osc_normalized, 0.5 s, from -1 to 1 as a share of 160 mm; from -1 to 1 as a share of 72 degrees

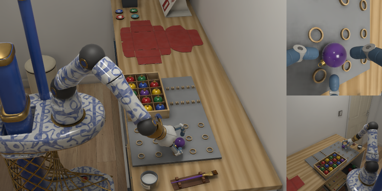R 532 -237 49, 58 33 -75, 77 -52 36, 55, tips 0 -36 137, 31 18 137, -31 18 137. Base. Camera 254 -1313 1191, 9 77 -63, 99 -12 0

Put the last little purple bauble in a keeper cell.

[0.066, 0.043, -0.088, 0.000, 0.000, 0.000, 0.22, 0.000, 0.000, 0.000, 0.000, 0.000, 0.000, 0.000, 0.000, 0.000, 0.000, 0.000, 0.000]
